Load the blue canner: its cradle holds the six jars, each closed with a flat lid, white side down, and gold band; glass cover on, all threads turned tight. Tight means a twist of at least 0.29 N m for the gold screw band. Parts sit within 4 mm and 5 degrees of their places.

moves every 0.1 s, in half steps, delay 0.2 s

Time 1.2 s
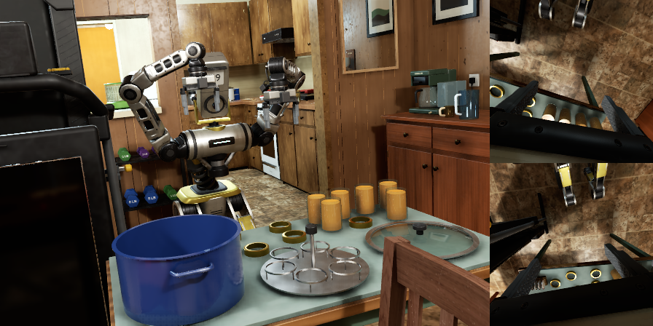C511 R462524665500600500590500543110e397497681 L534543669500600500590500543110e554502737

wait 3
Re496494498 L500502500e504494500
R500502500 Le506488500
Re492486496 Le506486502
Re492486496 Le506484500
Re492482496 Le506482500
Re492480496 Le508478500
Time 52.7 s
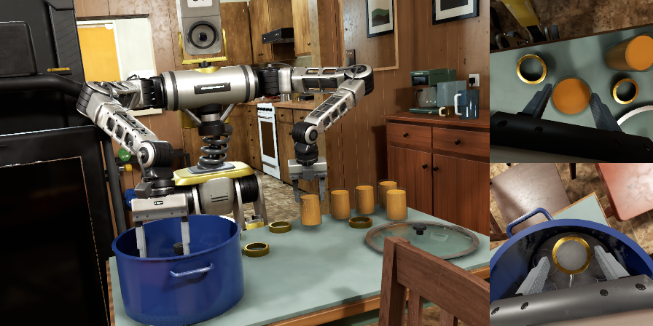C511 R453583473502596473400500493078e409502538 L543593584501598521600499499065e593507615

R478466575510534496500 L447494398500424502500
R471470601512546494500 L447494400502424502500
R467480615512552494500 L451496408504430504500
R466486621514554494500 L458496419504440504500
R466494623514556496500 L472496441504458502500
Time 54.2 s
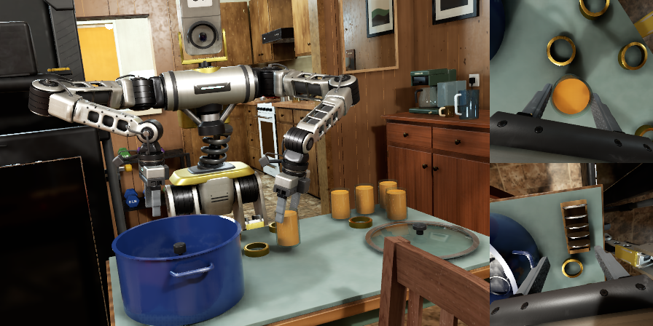C511 R431582552490599503463494593078e371498555 L522592547479597515556500583065e575513592

R498544508
R500520500
R500506500
hold
hold
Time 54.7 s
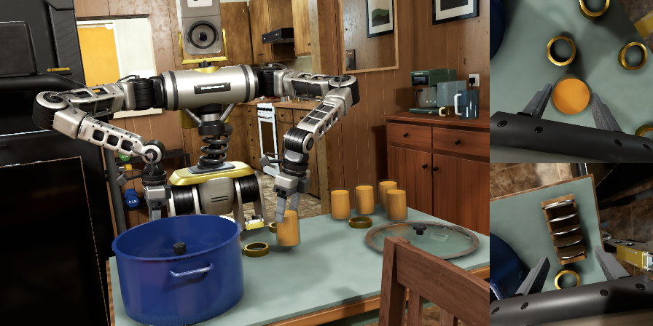C511 R430595556489599506470491595078e373506554 L522592547479597515556500583065e575513592

R500514500 L500510502
R500532500 L500522502
R500550500 L500526500e492506494
R500558500500500498500 L500520498
R500550502 L500510500
R498532502 L500504502500500500515
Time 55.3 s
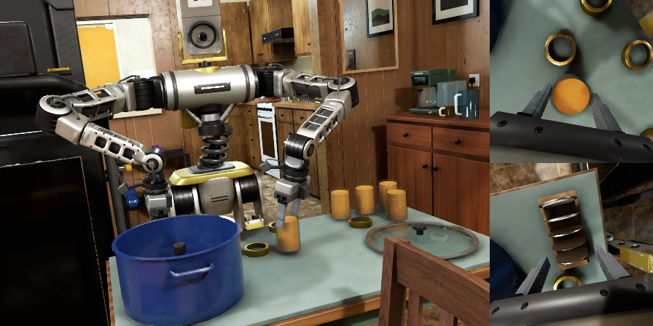C511 R431603556489599506470491595078e375509552 L522597547479597515556500583065e575515591

R500514500
hold
R500500500
R500500500500500500482
hold
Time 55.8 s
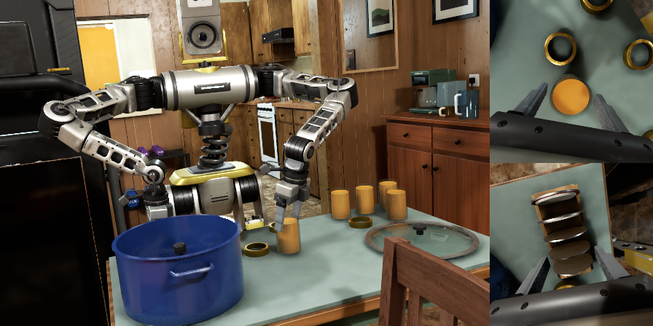C511 R430609556490599506469491595078e377513552 L522598547479597515556500583080e574515591

hold
hold
L500498500
L500486500
L500472500
R500498500 L506462502500496498500
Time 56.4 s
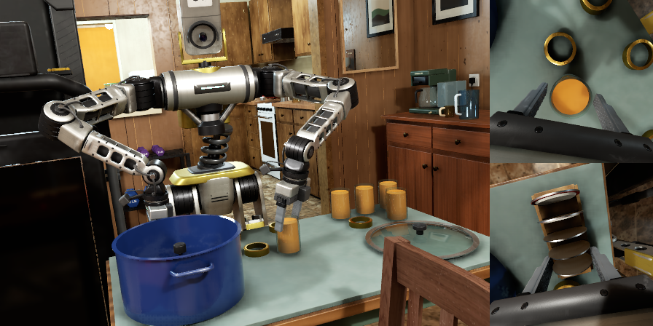C511 R430609556490599506469491595063e377513552 L522597547479597515556500583080e574515591

R500492500 L514460508502488496500
R502480500 L533462523504468492500
R504470500 L557462538506448488510
R508462500498496498500 L580468554508428484500
R514458500494492496500 L596476565509414480500
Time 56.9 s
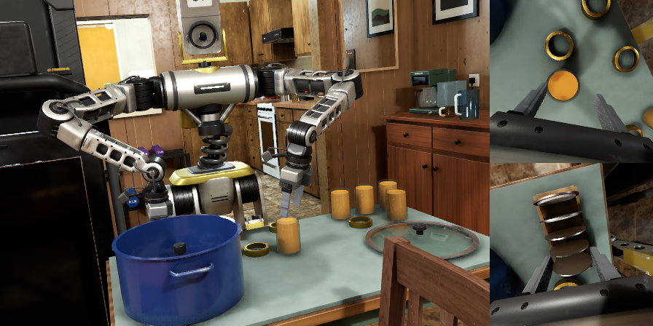C511 R431606556490599506469491595063e376512552 L527588550481597513542496591080e579510594

R538460495484478490500 L602492571509406478500
R568464490474462483500 L604508571507402480500
R598466485461444479500 L604526569505404482500e539492597
R619466482449432476500 L600540567502406484500
R631466480439428478500 L594554565500410486500
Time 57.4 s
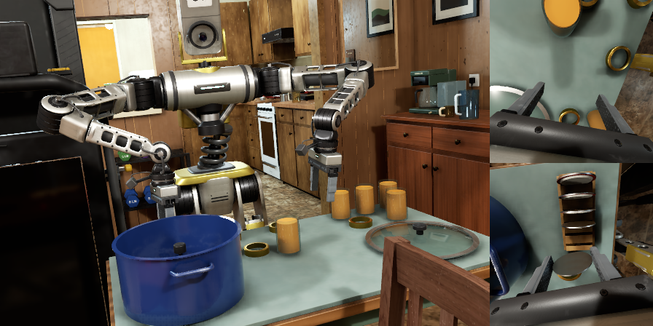C511 R441596555499600490450508586063e377509551 L553585567489599507461490591090e594503617

R637468480430428484500 L590564563498414486500
R639472480424430492500 L580568554498424488500
R639476480418434498500 L569566546498436492500
R637480482414442503500 L549550533498454494500
R637484484410448509500e630562514 L531532519498472496500
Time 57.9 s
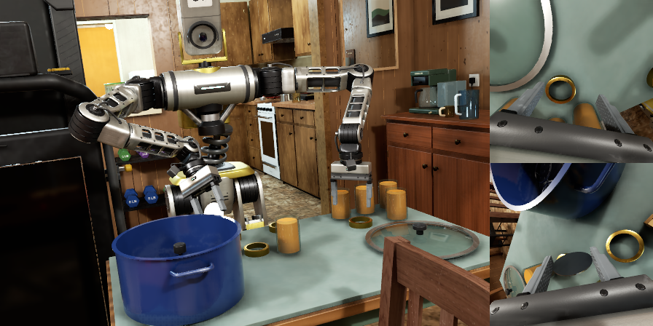C511 R477587549534577445416551519063e401516541 L577600583498600501408498538090e599506639

R634488486405458515500e599592537 L514514508498488498500
R626492488405468515500e574602552
R608498491413478515500e560590558 L498500500
R588502493427488516500e554564554
R560502494450494512500e539542541
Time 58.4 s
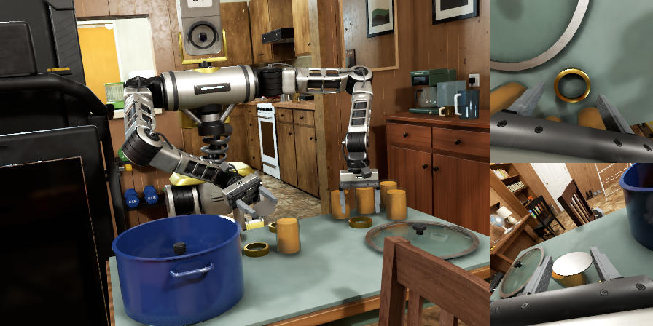C511 R512584546556523420417525449063e432534546 L583606587500600500402500521090e599508643

R536502495468496507500e519528527
R514504496e506518514
R504504496496500502500
hold
R498502498
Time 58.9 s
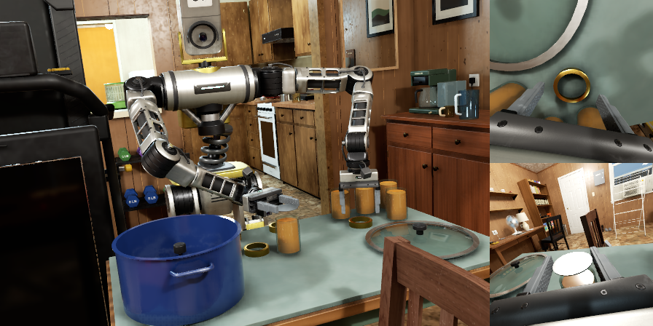C511 R524584545559500419419501441063e441546555 L583607587500600500402500521090e599508642

hold
hold
hold
R498502500
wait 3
R500508500 L500510500
R500516498 L500520500
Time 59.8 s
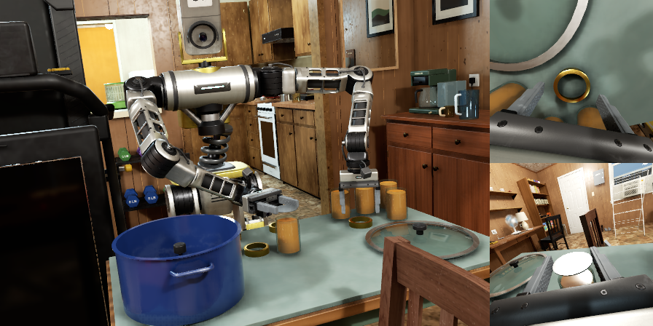C511 R524584545559500419419500441063e441546555 L583607587500600500402500521090e599508642

R500522500498502500500 L500532500
R502522500 L500538500500498500500
R502518500 L500534500
R500512500 L500522500
R500506500
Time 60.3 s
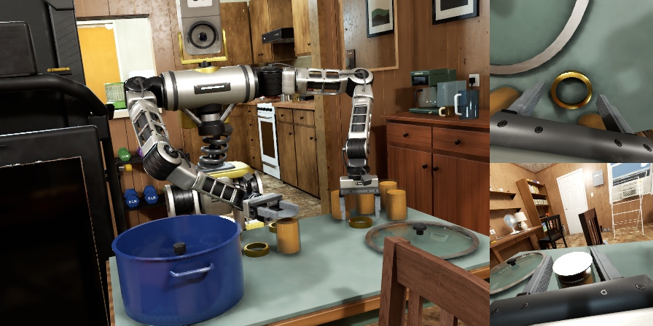C511 R524588545558499418418500442063e441548558 L583613587500600500402500520090e599511639

R500502500500500500510 L500502500500500500465
R500500500500500500504
hold
hold
R500500500500500500510
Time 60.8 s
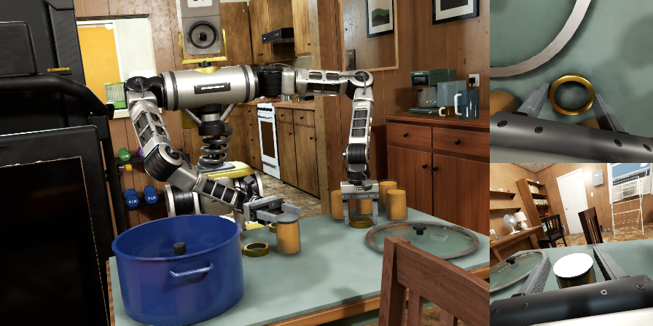C511 R524590545558499418418500442068e442549559 L583616587500600500402500520070e599512638

hold
hold
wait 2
L500498500
R500502500 L500494500
R500510500504500502500 L500488500
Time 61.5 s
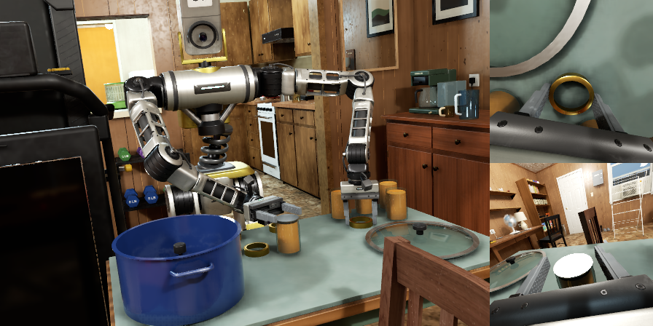C511 R524590545558499418418500442077e442549558 L583615587500600500402500520070e599512638

R500522500508500506500 L498482498
R498536498514500510500 L490476494500490502500
R498546500518500513500 L478470485500478504500e502486498
R500542500516500512500 L459458471500458506500
R500530500512500508500 L441448456500440506500
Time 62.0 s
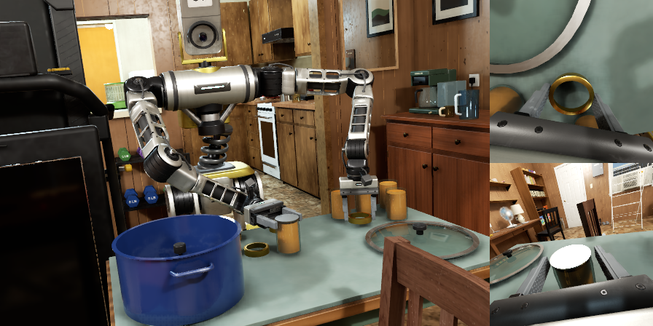C511 R524596544558508419418500442077e441550559 L581611586499600500401499515070e599510639

R500514500508500504500 L426442448502424508500
R500504500502500502482 L414440441502416512500
L410442435504410512500e490490442
L408448435506406512500
L406454433508402514500
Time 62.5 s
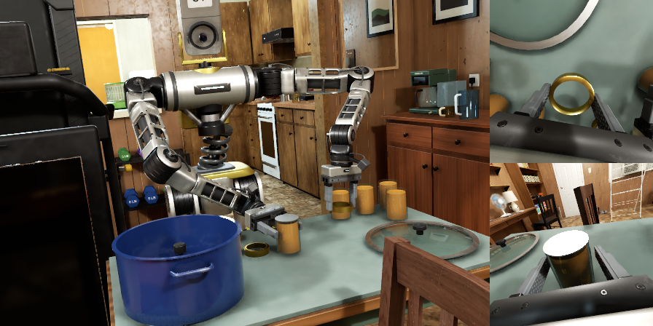C511 R524601544557517420418499442066e441551559 L563597573492600498411492454070e598508632

L404460433510400516500
L404468433512402516500
R498500500 L406474435514406516500e460502421
L420482444514418514500
L435488454512434510500
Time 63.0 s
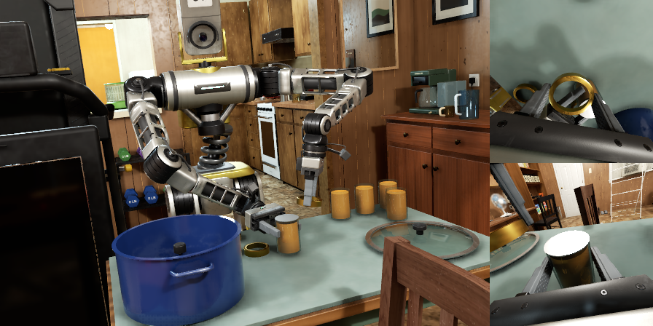C511 R524601545557517420419499442065e441550560 L537586556482598495481492402070e592508613

L457496469508454508500
L473498481504472506500
L488500492
L496500498500496500500
hold
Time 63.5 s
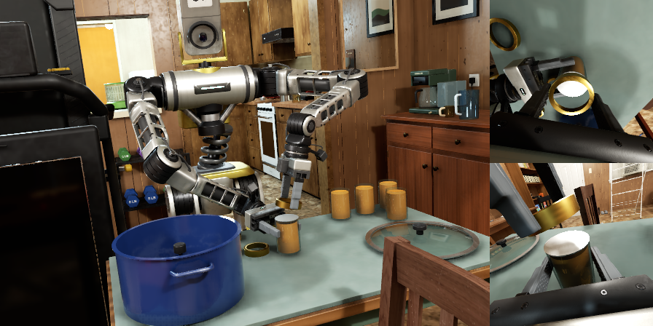C511 R524601545557517420419499442065e441550559 L524584547476597493526500404070e585509601

hold
L502508500
L502516498
L500520500
L500518500
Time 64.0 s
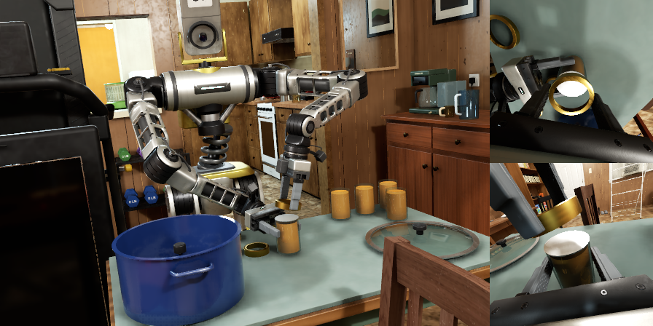C511 R524601545557517420419499442065e441550559 L524585547477597493527500404070e584510601

L500518500
L500516500
L500514500
L498512500
L494508498
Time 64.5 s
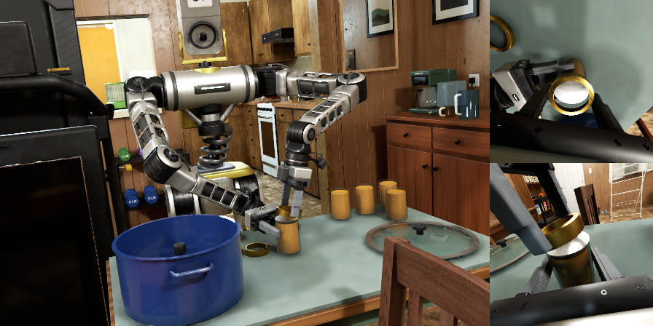C511 R524601545557517420419499442065e441550559 L524589547477597493527500404070e584512600

L490504498502500496500
L490502498504500484500
L496504498507500474500
L498504498507500472500
L502506500507500476500
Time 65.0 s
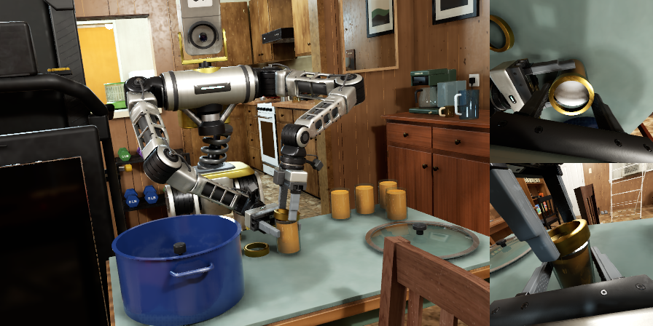C511 R524601545557517420419499442065e441550559 L522591546484599495527500404070e581513597

L502506500504500484500
L502508500504500492500
L500506500502500496500
hold
hold
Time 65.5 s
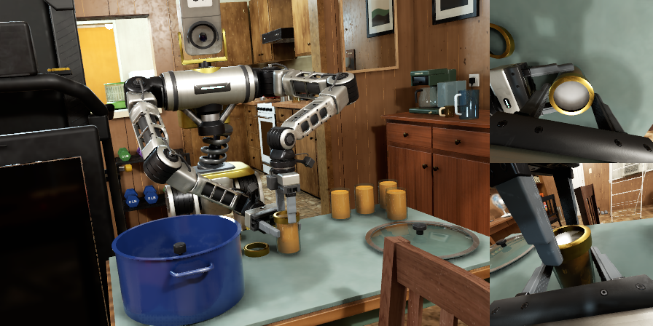C511 R524601544557517420419500442065e441550559 L523593546499600500527500404070e574512590

L502502502500550500500
L502504502500598500500e498488496
R500500500502500500500 L502504502500618498500
L502504500500620498500
L502504500502620498500
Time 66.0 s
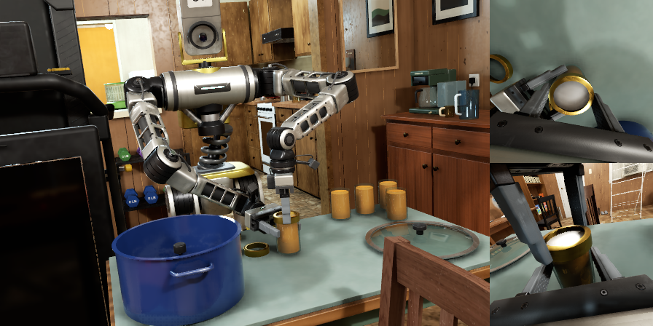C511 R524601545557517420419499442065e441551559 L523593546499600500482499402070e574511590

L502504500500620498500
L502504502500620498500
L502504502500620498500e496490496
L504504500500620498500
L504504500500620498500
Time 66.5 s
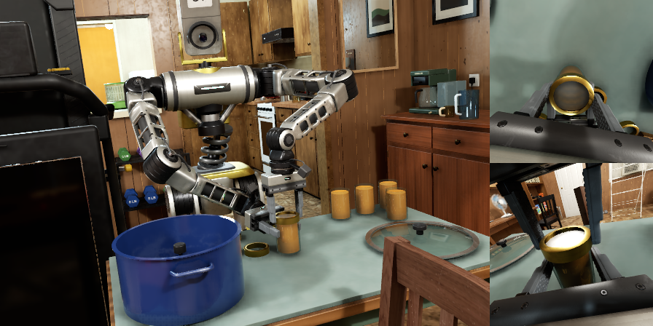C511 R524601545557517420419500442065e441551559 L522593546499600500404499471070e573509589

L504504500500620498500
L504504500500620498500
L504502500498620498500e494490494
L504502498498618498500
L502504498498618498500
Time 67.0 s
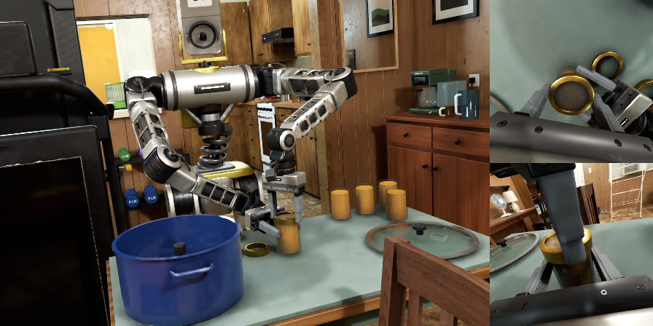C511 R524601545557517420419500442065e441550560 L522593546499600500430499572070e573508588

L502504498498620498500
L502502498498620500500
L502502498498620500500
L502504498498620500500e498492498
L502504498498620500500
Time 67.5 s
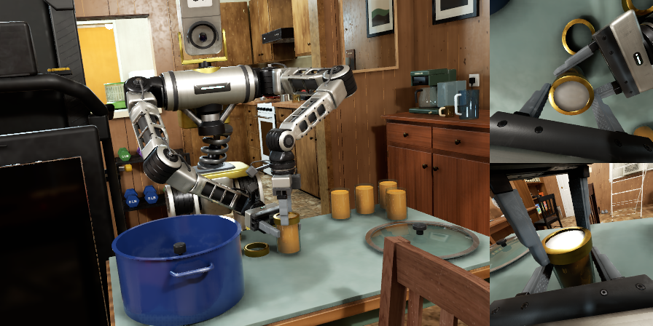C511 R524601545557518420419500442065e441550559 L523594546500600501531499595070e572506587

L502504498498620502500
L502504498498620502500
L502504498500618502500
L500504498500618502500
L500504500500620502500e498494498
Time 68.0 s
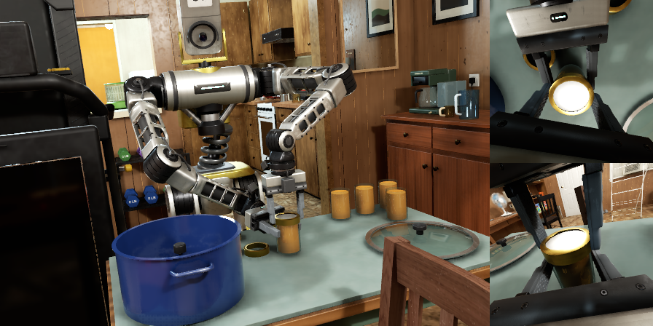C511 R524601545557518420419499442065e441550559 L523594546500600500599500515070e571505587

L500504500500612502500
L500504500500572502500
L500502500500528502510
L500502500500504500509
hold
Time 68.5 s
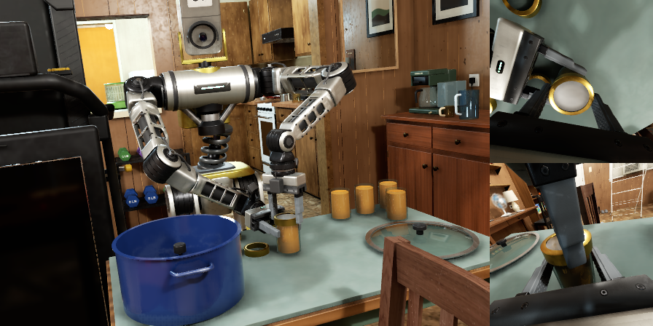C511 R524601545557518420419500442065e441550559 L523594546500600500576500435072e571504587

hold
L500500500500492502500
L500500500500450502500
L500500500500406500500
L500500500500382500500
